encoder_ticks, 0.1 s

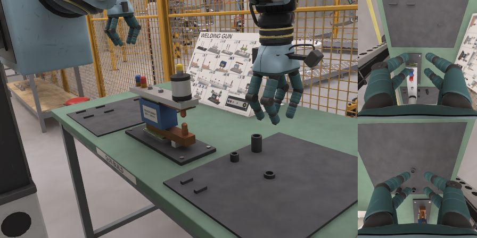R joints 59 93 -69 123 -94 80 30, 360 -384 166, 0 0 -100, -100 0 0, 26, tips 19 -21 131, 19 21 131, -19 21 131, -19 -21 131. L joints 87 72 -73 130 -81 101 59, 361 247 282, 0 -1 -100, 100 0 0, 30, tips 19 23 131, 19 -23 131, -19 -23 131, -19 23 131. Torso joints 804. Base. Camera -129 -778 381, 52 79 -33, 81 -58 -9
2720,3111,1259,3447,978,2959,2395,26,19,-21,131,19,21,131,-19,21,131,-19,-21,131,3039,2870,1218,3530,1124,3195,2715,30,19,23,131,19,-23,131,-19,-23,131,-19,23,131,804,0,0,2048

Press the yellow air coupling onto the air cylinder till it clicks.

2720,3109,1259,3445,977,2960,2395,26,19,-21,131,19,22,131,-19,21,131,-19,-21,131,3012,2960,1216,3513,1098,3182,2605,30,19,23,131,19,-24,131,-19,-23,131,-19,22,131,804,0,0,2048
